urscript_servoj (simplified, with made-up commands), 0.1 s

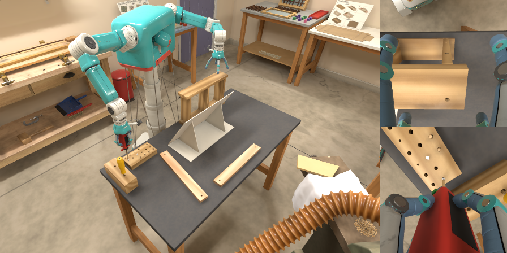R joints 36 109 -89 96 -68 38 -94, 220 -660 182, 0 0 -100, -18 -98 0, 35, tips 0 -22 123, 23 0 122, 0 26 122, -26 0 123. L joints 68 34 -60 93 76 -96 1, 460 116 280, 0 -1 -100, -38 92 -1, 126, tips 0 73 123, 72 0 123, 0 -72 124, -73 0 124. Torso joints 596. Base. Camera 856 -1351 1033, -28 71 -65, 93 38 1
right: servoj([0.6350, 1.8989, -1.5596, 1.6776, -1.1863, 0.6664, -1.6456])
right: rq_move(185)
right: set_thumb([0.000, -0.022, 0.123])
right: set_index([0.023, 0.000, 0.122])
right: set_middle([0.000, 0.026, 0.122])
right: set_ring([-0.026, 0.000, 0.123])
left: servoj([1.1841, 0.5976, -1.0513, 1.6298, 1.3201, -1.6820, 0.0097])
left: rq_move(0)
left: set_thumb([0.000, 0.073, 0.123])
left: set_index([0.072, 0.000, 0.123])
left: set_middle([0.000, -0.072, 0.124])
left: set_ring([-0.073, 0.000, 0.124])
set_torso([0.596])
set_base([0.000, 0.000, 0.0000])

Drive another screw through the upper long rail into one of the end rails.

right: servoj([0.6379, 1.9185, -1.5532, 1.6932, -1.1845, 0.6792, -1.6460])
right: rq_move(214)
right: set_thumb([0.000, 0.012, 0.098])
right: set_index([-0.020, 0.000, 0.085])
right: set_middle([0.000, -0.019, 0.086])
right: set_ring([0.020, 0.000, 0.085])
left: servoj([1.1841, 0.5987, -1.0506, 1.6315, 1.3207, -1.6825, 0.0100])
left: set_thumb([0.000, 0.074, 0.123])
left: set_index([0.073, 0.000, 0.123])
left: set_middle([0.000, -0.073, 0.124])
left: set_ring([-0.072, 0.000, 0.124])
set_base([0.000, 0.000, -0.0001])
